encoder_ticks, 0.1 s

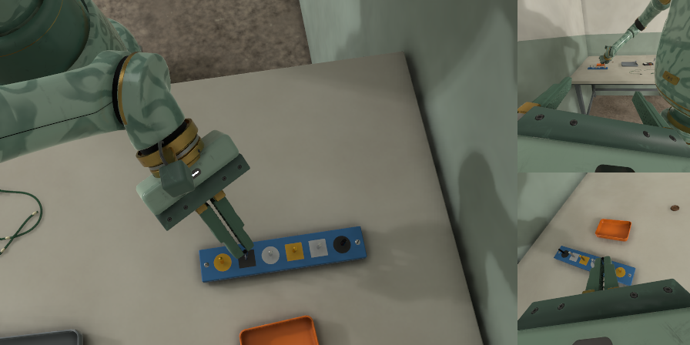R joints -19 72 -17 103 26 -83 140, 321 -623 64, 30 -73 -62, -92 -39 1, 4. L joints 10 32 -13 108 141 -90 117, 358 108 234, -7 -99 -8, -96 9 -26, 110. Torso joints 392. Camera 325 -744 658, 7 31 -95, 96 -27 -2
1837,2864,1854,3225,2345,1108,3644,4,2156,2409,1904,3280,3651,1027,3379,110,392

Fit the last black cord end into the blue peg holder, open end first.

1842,2855,1852,3220,2343,1107,3644,0,2156,2409,1904,3280,3651,1027,3379,110,392
